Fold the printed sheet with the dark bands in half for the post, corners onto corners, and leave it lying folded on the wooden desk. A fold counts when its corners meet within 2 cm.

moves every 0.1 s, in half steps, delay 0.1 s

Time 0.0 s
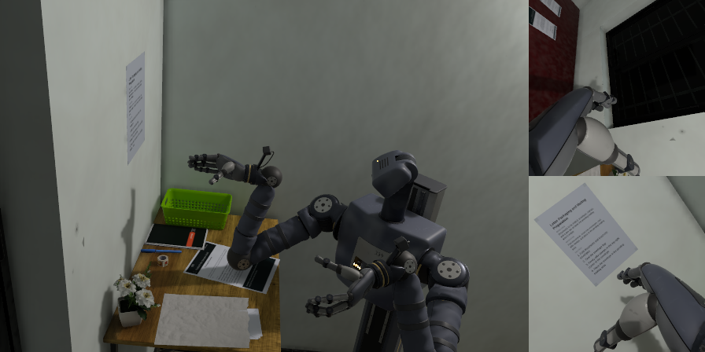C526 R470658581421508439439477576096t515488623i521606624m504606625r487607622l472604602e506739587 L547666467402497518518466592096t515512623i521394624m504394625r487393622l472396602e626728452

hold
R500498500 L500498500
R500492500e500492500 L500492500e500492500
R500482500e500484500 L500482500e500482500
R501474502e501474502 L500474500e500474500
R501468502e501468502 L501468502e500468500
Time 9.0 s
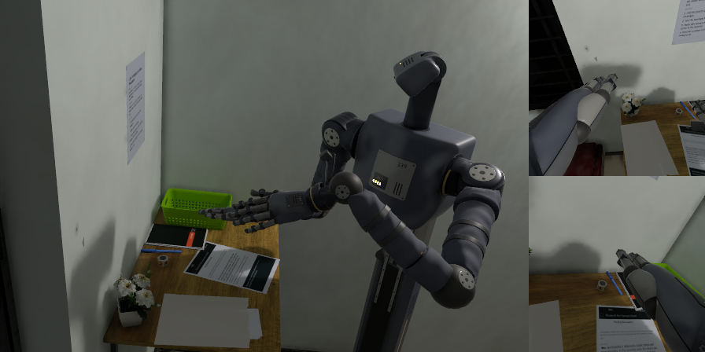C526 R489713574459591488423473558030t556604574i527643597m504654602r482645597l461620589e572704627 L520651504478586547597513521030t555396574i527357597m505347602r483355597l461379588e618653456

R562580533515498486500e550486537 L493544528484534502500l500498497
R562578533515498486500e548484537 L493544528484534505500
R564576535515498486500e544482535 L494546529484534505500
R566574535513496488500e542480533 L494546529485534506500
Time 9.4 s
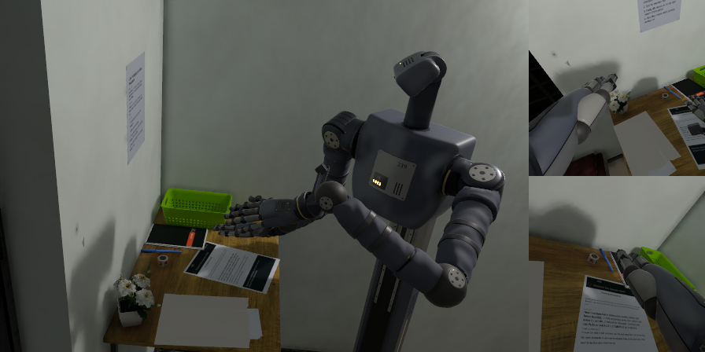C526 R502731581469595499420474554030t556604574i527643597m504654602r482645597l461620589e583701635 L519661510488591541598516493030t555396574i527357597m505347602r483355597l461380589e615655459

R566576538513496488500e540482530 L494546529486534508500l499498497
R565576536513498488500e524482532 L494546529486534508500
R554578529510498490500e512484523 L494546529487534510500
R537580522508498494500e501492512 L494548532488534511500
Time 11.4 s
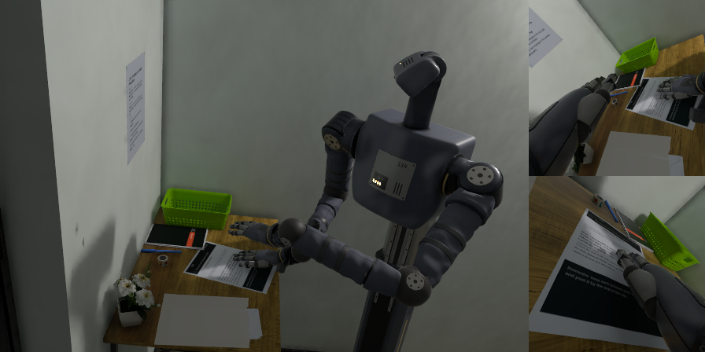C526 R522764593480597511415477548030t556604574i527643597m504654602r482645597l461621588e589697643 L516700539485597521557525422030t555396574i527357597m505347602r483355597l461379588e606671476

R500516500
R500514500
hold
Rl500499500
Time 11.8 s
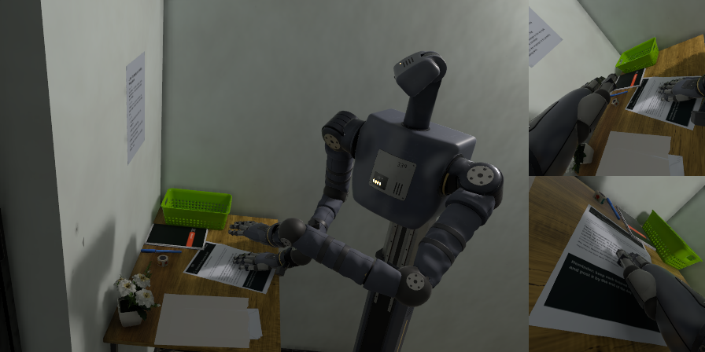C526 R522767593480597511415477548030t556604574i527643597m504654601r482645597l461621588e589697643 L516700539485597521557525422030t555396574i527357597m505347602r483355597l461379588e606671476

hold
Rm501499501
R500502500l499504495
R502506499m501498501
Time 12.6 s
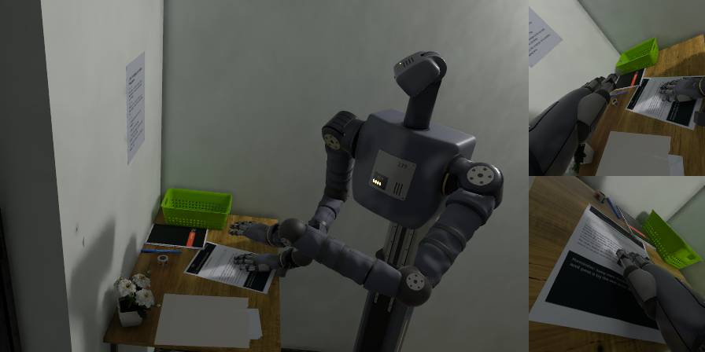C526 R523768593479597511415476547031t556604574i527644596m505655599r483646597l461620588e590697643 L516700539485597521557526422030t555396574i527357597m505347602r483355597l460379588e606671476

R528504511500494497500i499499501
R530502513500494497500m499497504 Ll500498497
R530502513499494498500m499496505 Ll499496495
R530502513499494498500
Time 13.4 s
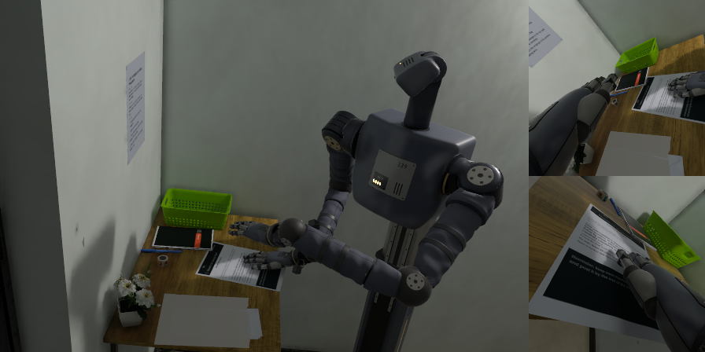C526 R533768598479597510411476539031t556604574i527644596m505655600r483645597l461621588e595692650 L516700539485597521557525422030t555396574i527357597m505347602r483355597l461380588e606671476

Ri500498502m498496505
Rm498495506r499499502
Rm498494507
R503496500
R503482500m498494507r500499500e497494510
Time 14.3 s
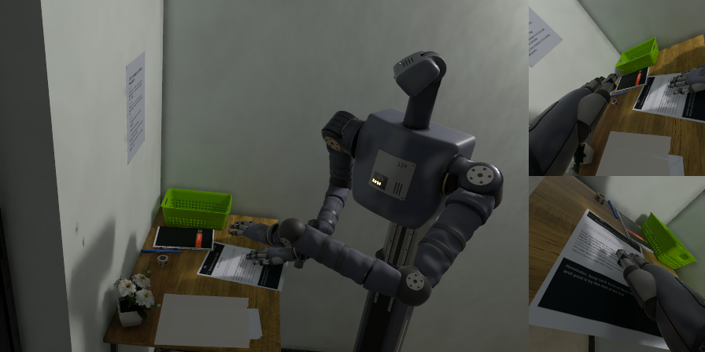C526 R534762598480597509411478540027t556604574i527643598m503648607r482643600l460621588e595689653 L516700539485597521557525422030t555396574i527357597m505347602r483355597l460379588e606671476

R553450480518502521500m501504496e539502478
R557450480520502523500e522506479
R557452480520500523500l500499501e510508483
R556452481520500523500l500502497e519506478
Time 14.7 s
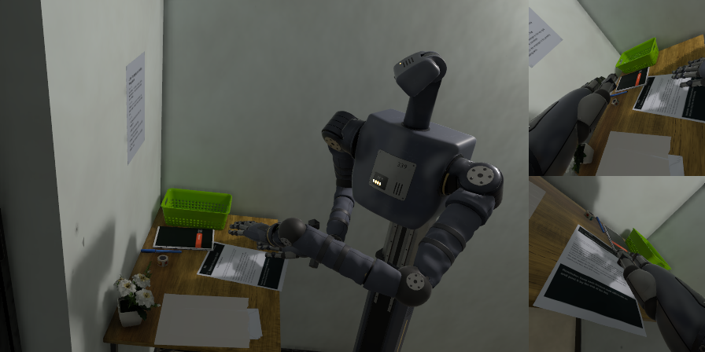C526 R543751595467592520415462537030t556604574i527643597m504654602r482642601l460621588e601689650 L516700539485597521557525422030t555396574i527357597m505347602r483355597l460379588e606671476

R542464486516500518500
R522482493
R506496498502500503500
hold
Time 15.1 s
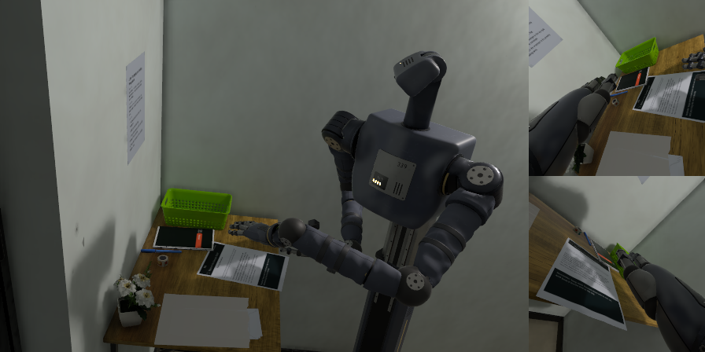C526 R551743593456585529421448532030t556604574i527643597m504654602r482642601l461621588e604690647 L516700539485597521557525422030t555396574i527357597m505347602r483355597l460379588e606671476

hold
hold
R502500499r500501499
Rt510493505i498496505m500492507
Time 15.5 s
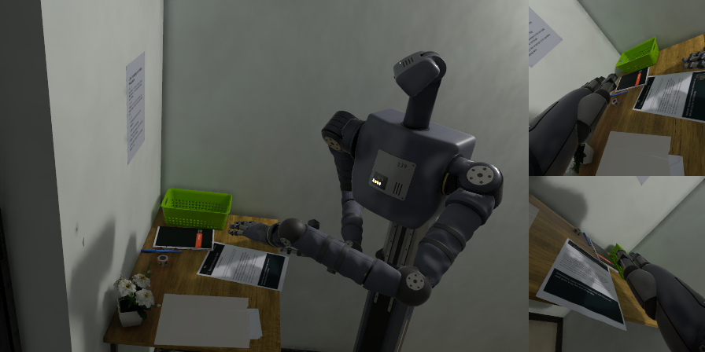C526 R551743593455585529421447532030t556604574i527643597m504654602r482642601l461621588e604690647 L516700539485597521557525422030t555396574i527357597m505347602r483355597l460379588e606671476

Rt523468521i494484515m499459523r501474516l500494505 Ll500501501
Rt514437539i491471523m500411510r504425515l505460517 Ll500498497
Rt480414546i491470520m502404472r507402480l515427499
Rt441412531i494478512m503433454r506427451l517427468
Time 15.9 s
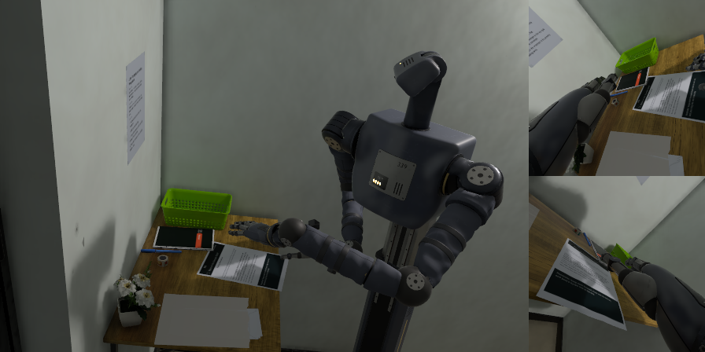C526 R551743593455585529421447532028t576577592i521629611m504611625r483613618l462611598e604690647 L516700539485597521557525422030t555396574i527357597m505347602r483355597l461381589e606671476

Rt448445514i497488505m502476464r504469454l507458455
Rt464469499i499495502l506489472
Rt488488497m500498493r501499493l504501490
Rt493494498m500500495r500500495l501501496
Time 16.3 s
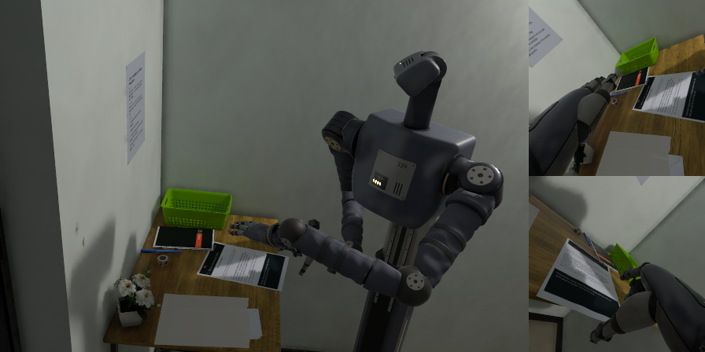C526 R551743593455585529421447532066t522494625i515607623m506544580r490540571l477539563e604690647 L516700539485597521557525422030t555396574i527357597m505347602r483355597l461379588e606671476

R500502500t497510501i500486502m500500496
R500506500501500504500t498516501i500482502
R500510500502500509500t500515501i500484501
R502514499503500510500t500511500i500488500
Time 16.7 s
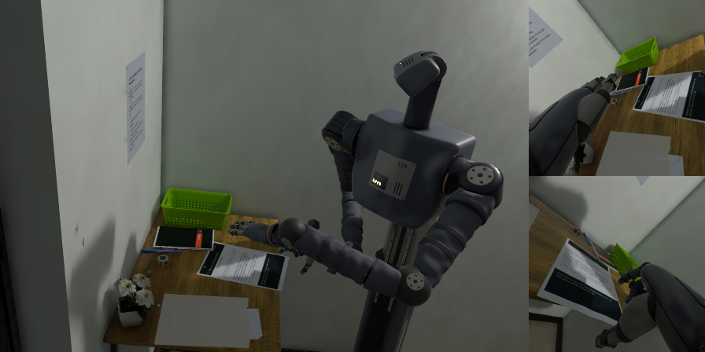C526 R551743593454584529422446532056t515498625i515594625m506544575r490540566l478540559e604691646 L516700539485597521557525422030t555396574i527357597m505347602r483355597l461379588e606671476

R502516499501500512500t500512500i500488500
R500516500501500512500t500513500i500488500
R501518502502500513500t500511500i500488500
R503518500502500513500t500509500i500495500
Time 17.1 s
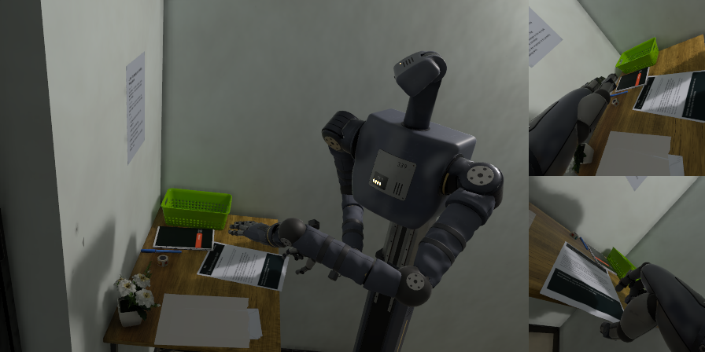C526 R551747593447579530427440531033t515513625i515579625m506544574r490540566l478540559e604692644 L516700539485597521557525422030t555396574i527357597m505347602r483355597l461379588e606671476

R502518499502500513500t500497500i500499500
R502518499504500512500t501506499i501491499m500500499r500501499
R500518500504500512500t500501500i500498500m501500500r500501500
R500518500502500513500t500508499i500493499m500500499
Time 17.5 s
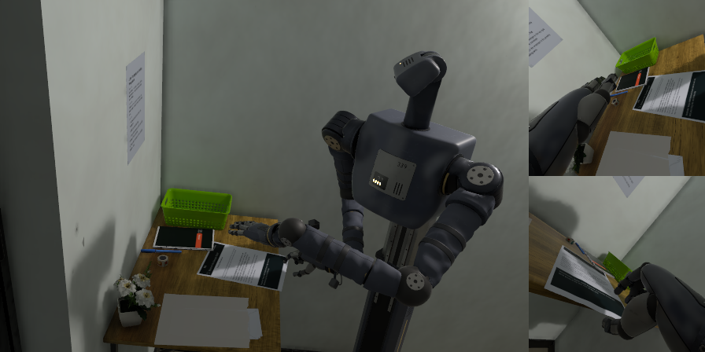C526 R551750593440573532433432530026t515518625i515573625m506543574r490540566l478540559e604694640 L516700539485597521557525422030t555396574i527357597m505347602r483355597l461379588e606671476

R500518500502500513500t499501500i499503500m500500501r500500501
R503518500501500512500t500501500 Ll500501501
R502516499501500512500 Ll499498497
R500514500502500509500
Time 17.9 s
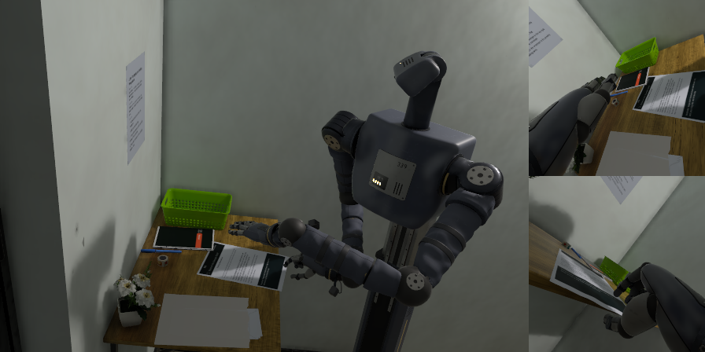C526 R551754593433566533440425528019t515523624i515570625m506543574r490540566l478540559e603696636 L516700539485597521557525422030t555396574i527357597m505347602r483355597l461379588e606671476

R500508500502500506500
hold
R500500500
hold
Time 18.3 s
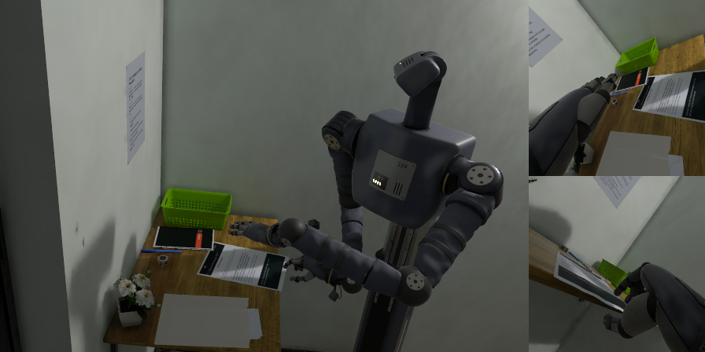C526 R551756593430562534444422527020t515522624i515571625m506543575r490540566l478540559e602698634 L516700539485597521557525422030t555396574i527357597m505347602r483355597l460379588e606671476

hold
R490502503t500505500i500496500
R479502506
R473502508t500505500i500496500
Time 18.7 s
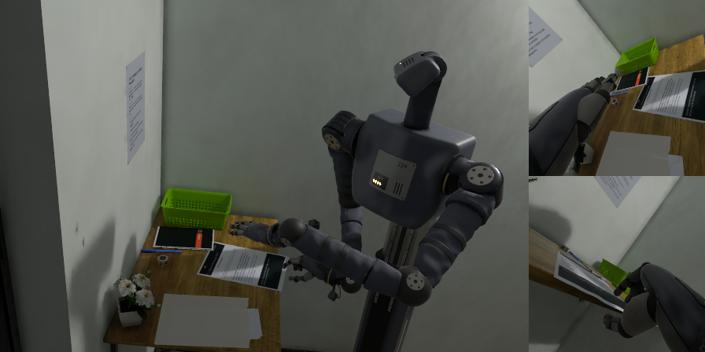C526 R549756593430563534444422527017t515525624i515570625m506543575r490540566l478540559e602698634 L516700539485597521557526422030t555396574i527357597m505347602r483355597l460379588e606671476

R476504508t500504500i500496500
R485502504t500504500i500496500
Rt500504500i500496500
Rt500504500i500496500
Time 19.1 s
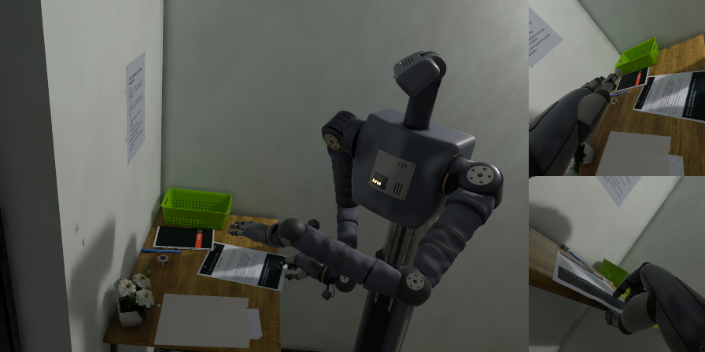C526 R545756594430563534444422527010t515530624i515565625m506543575r490540566l478540559e600698635 L516700539485597521557525422030t555396574i527357597m505347602r483355597l460379588e606671476

Rt500504500i500496500
Rt499504500i500495500
Rt500504500i501495500 Ll500501501
Rt500504500i501495500 Ll500498497
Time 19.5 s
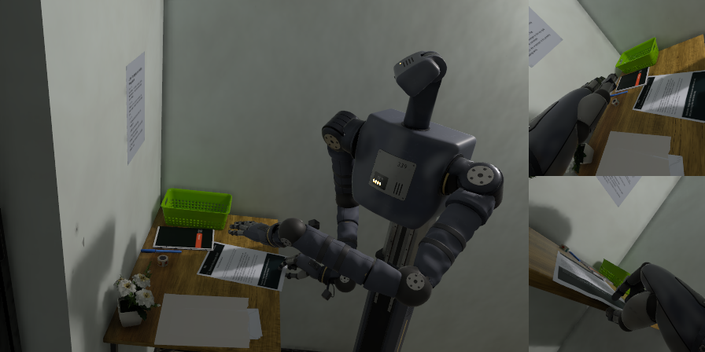C526 R545756594430563534444422527002t515534624i515560625m506543575r490540566l478540559e600698635 L516700539485597521557525422030t555396574i527357597m505347602r483355597l460379588e606671476

Rt500504500i501495500
Rt500504500i500495500
Rt500504500i500495500
Rt500505500i501495500
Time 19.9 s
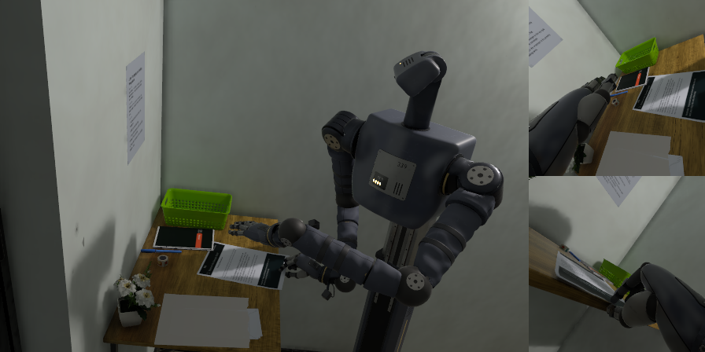C526 R545756594430563534444422527000t515539625i516555626m506543575r490540566l478540559e600698635 L516700539485597521557525422030t555396574i527357597m505347602r483355597l461379588e606671476

Rt500506500i501494499
Rt500507499i501493498
Rt500507499
Rt500507498i501492498m500500499r500500499
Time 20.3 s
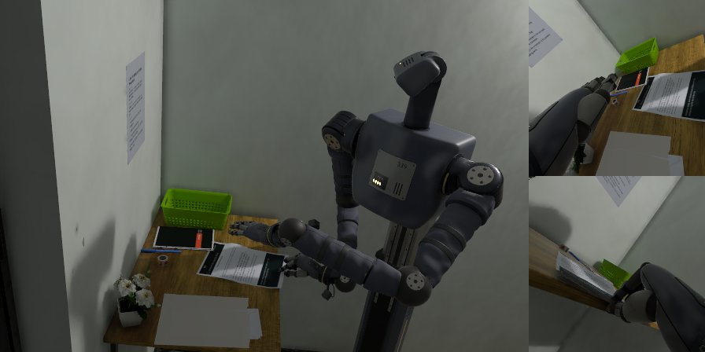C526 R545756594430563534444422527000t515540626i516554626m506543575r490540566l478540559e600698635 L516700539485597521557525422030t555396574i527357597m505347602r483355597l461379588e606671476

Rt501507497m500500497r500500497l501500498
Ri502491497
Rm500500497r500500497l501500497
Rm500500497r500501497
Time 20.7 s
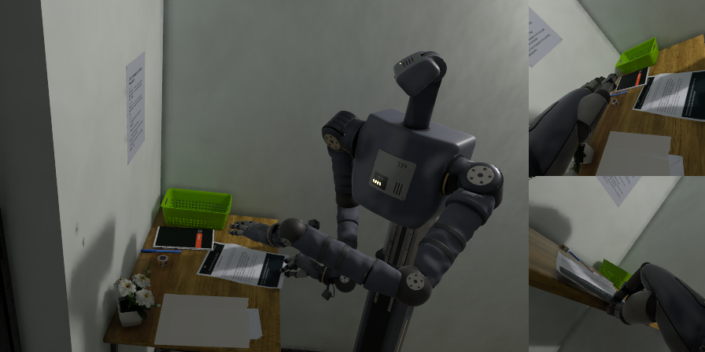C526 R545756594430563534444422527000t515538626i517552626m506543572r490540564l479540558e600698635 L516700539485597521557525422030t555396574i527357597m505347602r483355597l461379588e606671476

Rt500511497m500500497l500500498
R498498501499500498500i500494498
R494484502500500493500
R487464502496500485500
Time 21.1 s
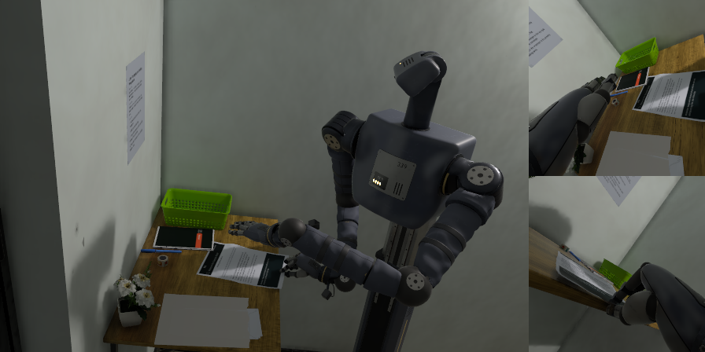C526 R545756594430563534443423528000t515538626i517551625m506543569r490541561l479540555e600698635 L516700539485597521557525422030t555396574i527357597m505347602r483355597l461379588e606671476

R476440505495500476500
R466424508494500469500
R462426509494500465500 Ll500501501
R459438508494500465500e481482542 Ll499498497
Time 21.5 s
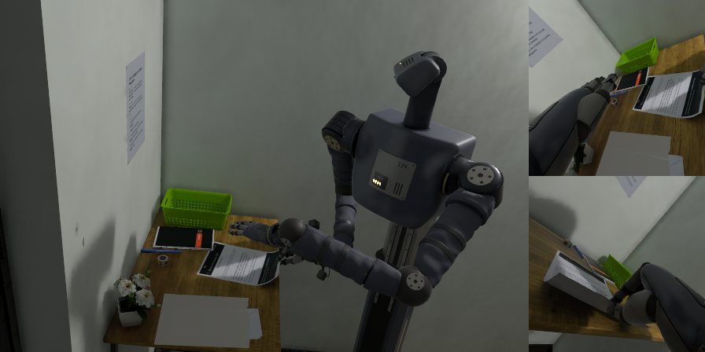C526 R540743595444577531429436530000t515538626i517551626m506543569r490541561l479540555e600693645 L516700539485597521557526422030t555396574i527357597m505347602r483355597l461379588e606671476

R453446508494500465500e473490530
R450452510494500465500
R447458510494500465500
R443464510494500465500
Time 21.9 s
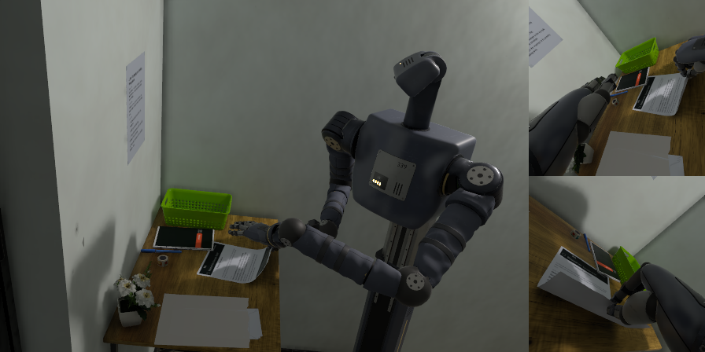C526 R531733597468591527415460533000t515538626i517551626m506543569r490541561l479540555e595690652 L516700539485597521557526422030t555396574i527357597m505347602r483355597l460379588e606671476

R438468511494500465500
R434474512494500465500e440516493
R430482513494500465500
R428490514494500465500
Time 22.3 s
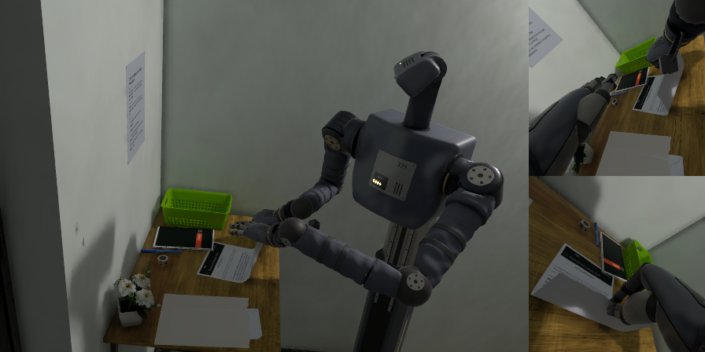C526 R518727599493597523407485534000t515538626i517551626m506543569r490541561l479540555e585693651 L516700539485597521557526422030t555396574i527357597m505347602r483355597l460379588e606671476

R431498512494500472500
R433504510496500481500
R436512511496500485500
R437520512497500490500e451500492
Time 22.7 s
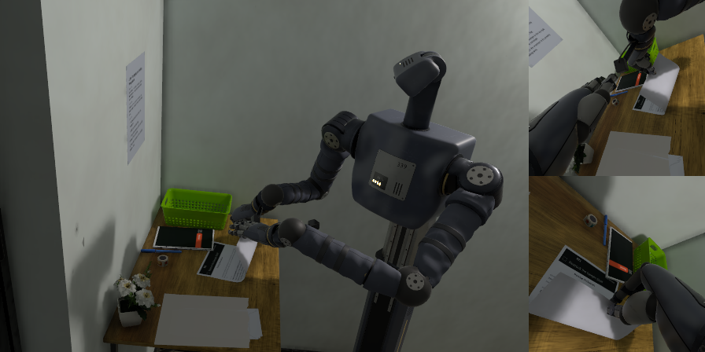C526 R504727602512597519406504534000t515538626i517551626m506543569r490541561l479540555e572696647 L516700539485597521557525422030t555396574i527357597m505347602r483355597l460379588e606671476

R440526513498500491500 Ll500498497
R442530513
R447536510
R452540509
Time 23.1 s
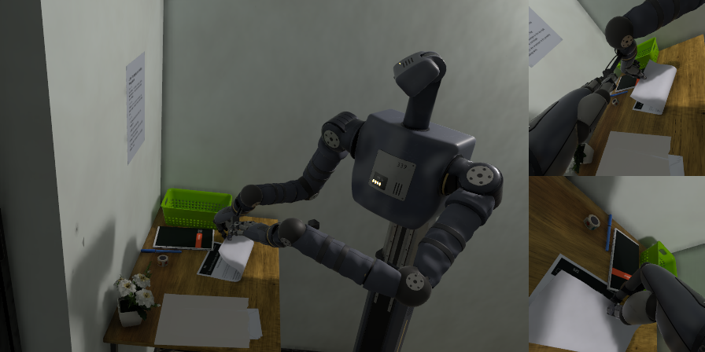C526 R491733604518597518407510534000t515538626i517551626m506543569r490541561l479540555e563696644 L516700539485597521557525422030t555396574i527357597m505347602r483355597l461379588e606671476

R458544507
R465548506 L500500500
R469550506
R476550505
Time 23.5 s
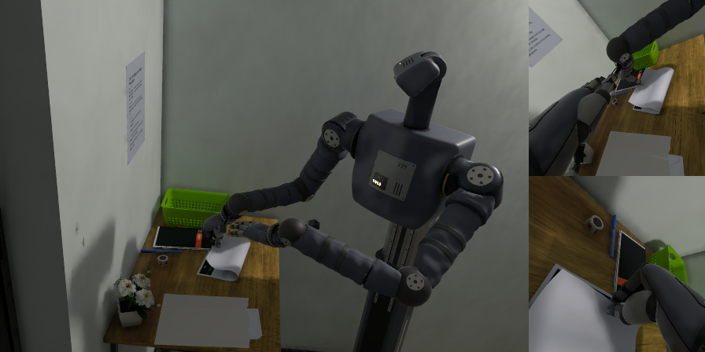C526 R482743606517597518407510534000t515538626i517551626m506543569r490541561l479540555e559697642 L516700539485597521557525422030t555396574i527357597m505347602r483355597l461379588e606671476

R482542503
R488530501
R493516500
hold
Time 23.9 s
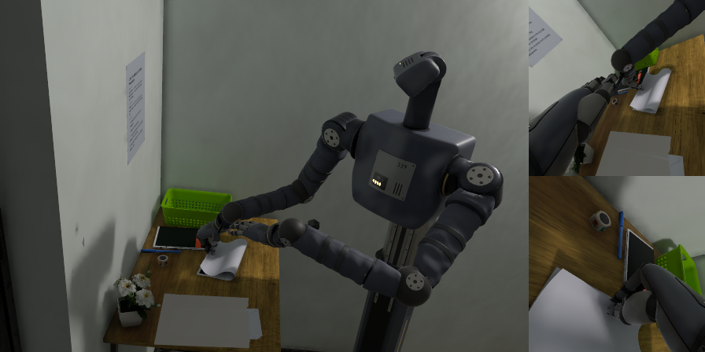C526 R478751607517597518407510534000t515538626i517551626m506543569r490541561l479540555e557698640 L516700539485597521557525422030t555396574i527357597m505347602r483355597l461379588e606671476

hold
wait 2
L500504500
R500498500e495504506 L500508500e500506497
Re494510509 L500514500e500514497
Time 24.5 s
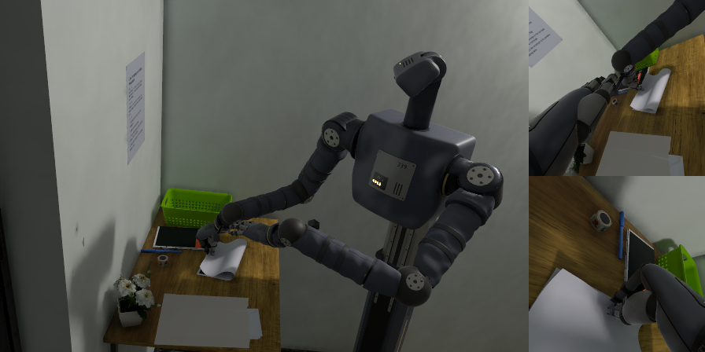C526 R478751607517597518407510534000t515538626i517551626m506543569r490541561l479540555e557698639 L516700539485597521557525422030t555396574i527357597m505347602r483355597l461379588e606671476

Re496516505 L500518500e502520499
Re498520504 L500522500e502524499
Re496524505 L502528499e502528499
Re495528506 L502532499e502532499
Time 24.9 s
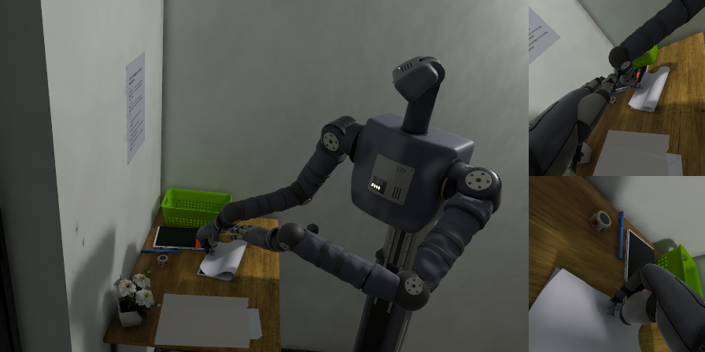C526 R478751607517597518407510534000t515538626i517551626m506543569r490541561l479540555e556701641 L516704539485597521557526422030t555396574i527357597m505347602r483355597l461379588e606675476

R500498500e492530506 L500534500e500534500
Re492534506 L500536500l500501501e500538500
R500498500e491536504 L500538500l499498497e500540500
Re490536503 L500542500e502542499
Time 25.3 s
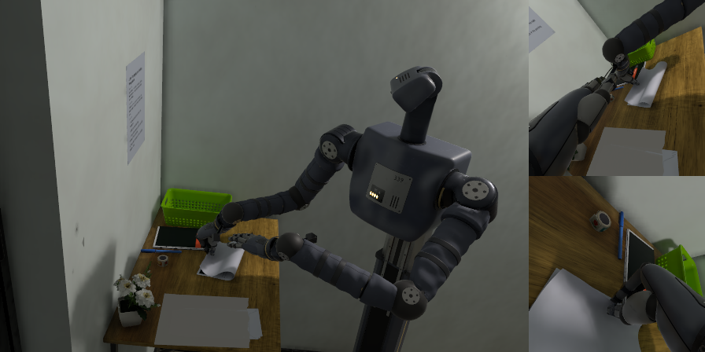C526 R478751607517597518407510534000t515538626i517551626m506543569r490541561l479540555e555707642 L516712539485597521557525422030t555396574i527357597m505347602r483355597l461379588e606682476

Re488536504 L500542500e502542499
Re487536502 L500544500e502544499
Re487536502 L500544500e502544499
Re486536501 L500544500l500498497e502544499
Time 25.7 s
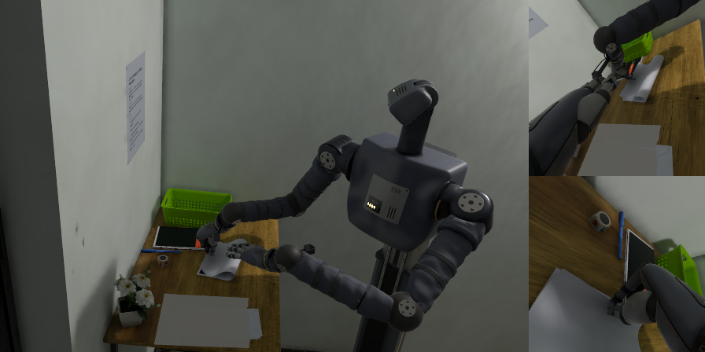C526 R478751607517597518407510534000t515538626i517551626m506543569r490541561l479540555e553715643 L516721539485597521557526422030t555396574i527357597m505347602r483355597l460379588e606692476

Re486536501 L501542502e502544499
Re486536501 L501542502e502542499
Re484536499 L500540500e502540499
Re483534500 L500536497e500540497
